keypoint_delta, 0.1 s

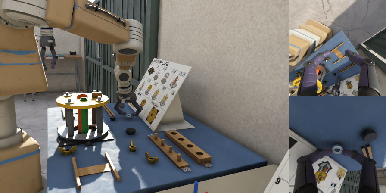R -65 352 1036, 8 91 40, -98 0 20, 22, tips 0 -20 130, 0 18 130. L -462 146 1131, 0 100 0, 25 0 97, 38, tips 0 28 146, 0 -27 146. Base. Camera 367, 1 24 97, 100 -3 0

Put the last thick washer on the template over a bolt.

R500489500485500504515500497t500502499i500496498 L500500500501500504499500496t500500500i500500500 B500500500
